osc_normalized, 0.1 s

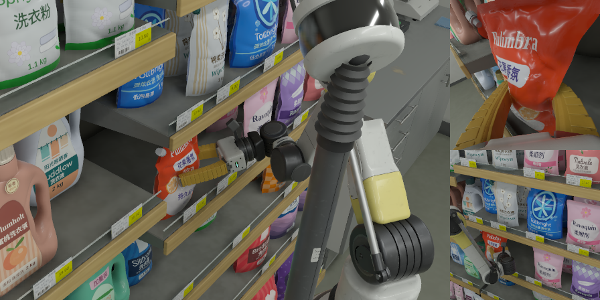R 470 346 93, -12 96 -27, 99 12 0, 42. Camera -770 560 1054, 79 -21 -57, -19 -98 9

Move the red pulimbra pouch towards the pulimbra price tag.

[-0.001, -0.001, 0.010, 0.000, 0.000, 0.000, 0.32]
